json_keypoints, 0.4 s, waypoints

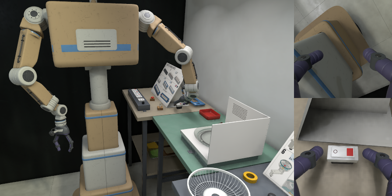R 120 -580 896, 76 3 -65, 4 -100 0, 57, tips 0 -37 146, 0 37 146. L -57 224 757, -17 -2 -98, 53 84 -11, 58, tips 0 38 146, 0 -37 147. Base. Camera -1195 49 1454, 91 -26 -34, -27 -96 1
{"right": {"points": [28.7, -583.2, 974.1, 118.4, -541.3, 896.1, 121.3, -618.4, 896.2], "thumb": [0.0, -37.1, 146.1], "index": [0.0, 36.6, 146.2]}, "left": {"points": [-35.6, 226.7, 875.0, -35.9, 257.0, 752.5, -77.2, 191.3, 761.3], "thumb": [0.0, 37.7, 146.3], "index": [0.0, -37.0, 146.7]}, "base": [0.0, 0.0, 0.000]}

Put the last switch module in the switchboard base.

{"right": {"points": [27.8, -583.7, 974.1, 117.3, -541.9, 895.7, 120.2, -619.5, 896.0], "thumb": [0.0, -36.9, 146.2], "index": [0.0, 36.8, 146.2]}, "left": {"points": [-35.4, 226.6, 875.0, -35.7, 257.2, 752.4, -77.4, 190.9, 761.3], "thumb": [0.0, 38.3, 145.9], "index": [0.0, -38.1, 146.7]}}
